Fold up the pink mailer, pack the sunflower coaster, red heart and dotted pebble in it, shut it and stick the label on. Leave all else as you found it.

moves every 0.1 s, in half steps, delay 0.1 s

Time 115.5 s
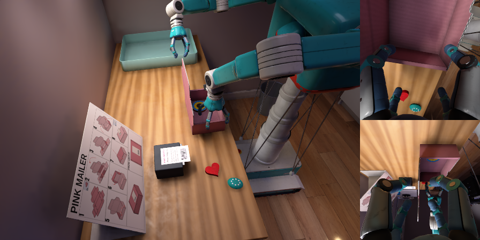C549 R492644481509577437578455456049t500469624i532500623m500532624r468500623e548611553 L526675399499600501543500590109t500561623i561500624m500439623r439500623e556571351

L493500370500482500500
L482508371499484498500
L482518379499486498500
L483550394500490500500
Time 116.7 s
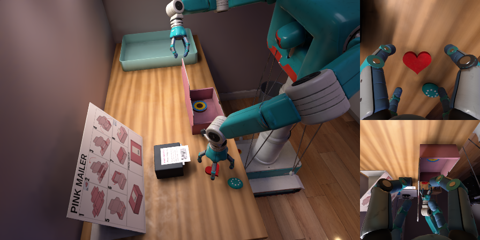C549 R492644481509577437578455456049t500469624i532500623m500532624r468500623e548611553 L522689356500600500527500596109t500561623i561500624m500439623r439500623e566582332

L501494502
hold
hold
hold
L495526498t500490500i493500500m500508500r508500500
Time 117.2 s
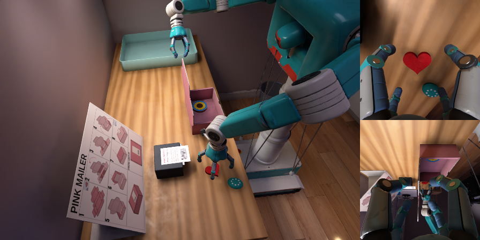C549 R492644481509577437578455456049t500469624i532500623m500532624r468500623e548611553 L521688356500600500527500596109t500561623i561500624m500439623r439500623e566581332

L489552497t500486500i489500500m500512500r512500500
L495552498i489500500m500512500r512500500
L499536498i489500500m500512500r512500500
L503518501i489500500m500512500r512500500
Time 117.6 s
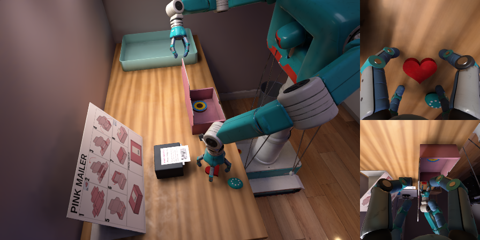C549 R491644481509577437578455456049t500469624i532500623m500532624r468500623e548611553 L520698356500600500527500596085t500548623i551500623m500450623r450500623e564590334

Lt500498500i489500500m500512500r512500500
L504502500t500495500i488500500m500512500r512500500
Lt500493500i488500500m500512500r512500500
Lt500489500i488500500m500512500r512500500
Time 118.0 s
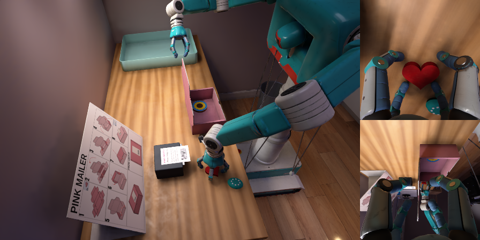C549 R492644481509577437578455456049t500469624i532500623m500532624r468500623e548611553 L519699356499600500527500596068t500544623i541500623m500463623r463500623e564591335

Lt500488500i488500500m500513500r512500500
Lt500488500i488500500m500513500r512500500
Lt500495499i498500499m500502499r502500499
Li492500497m500509496r509500496
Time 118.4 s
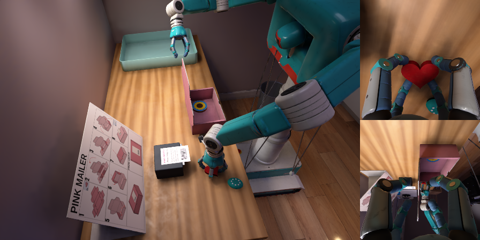C549 R492644481509577437578455456049t500469624i532500623m500532624r468500623e548611553 L519699356499600500527500596051t500535624i535500624m500471625r471500625e564590335

Lt500491497i485500495m500516493r515500494
Lt500488496i481500494m500520492r519500493
Lm500518493
Lr518500493
Li483500495
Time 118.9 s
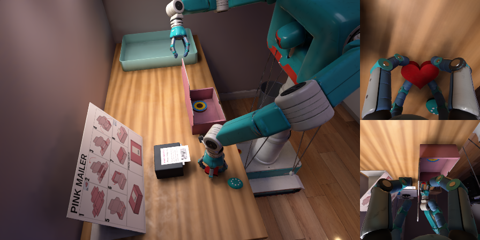C549 R492644481509577437578455456049t500469624i532500623m500532624r468500623e548611553 L519699356499600500527500596049t500534623i534500623m500472623r471500623e564591335

hold
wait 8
L504498500i483499495r517499494
L504478500i483499495r517499494
L504460498i483499495r517499493
